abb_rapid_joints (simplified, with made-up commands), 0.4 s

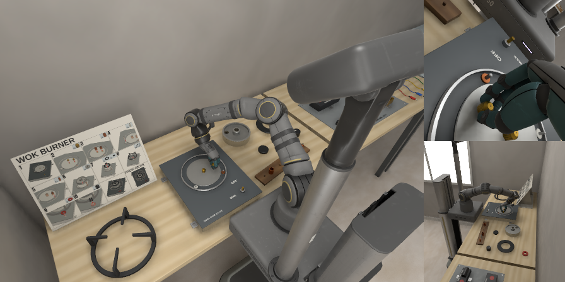R joints 21 58 51 81 154 -94 33, 421 88 64, 0 0 -100, -100 -2 0, 6, tips 12 28 104, 21 48 106, 4 46 104. Torso joints 577. Base. Camera -193 494 938, 59 -39 -71, -55 -83 -1
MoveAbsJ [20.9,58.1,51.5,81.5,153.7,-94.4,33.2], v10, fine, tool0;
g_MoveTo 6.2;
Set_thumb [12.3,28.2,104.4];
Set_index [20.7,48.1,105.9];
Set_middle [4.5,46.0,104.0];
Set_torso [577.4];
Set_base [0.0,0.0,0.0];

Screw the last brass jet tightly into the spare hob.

MoveAbsJ [22.3,59.2,54.3,81.9,151.0,-95.5,32.8], v30, fine, tool0;
g_MoveTo 12.6;
Set_thumb [13.1,24.7,104.6];
Set_index [20.9,52.0,106.0];
Set_middle [4.1,49.9,104.1];
Set_base [-0.1,0.0,0.0];
